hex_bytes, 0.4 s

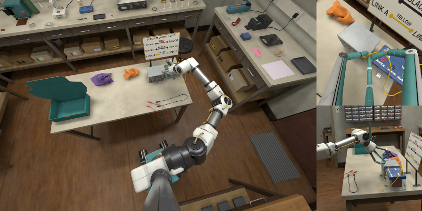R 55 854 726, -40 74 54, 88 14 45, 10, tips 0 -9 200, 12 7 167, -9 7 201. Base. Camera 1820, 0 92 40, 100 0 0

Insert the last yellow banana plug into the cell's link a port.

992A1D88E62FB293BFFFF800800800800800800800800800800800800
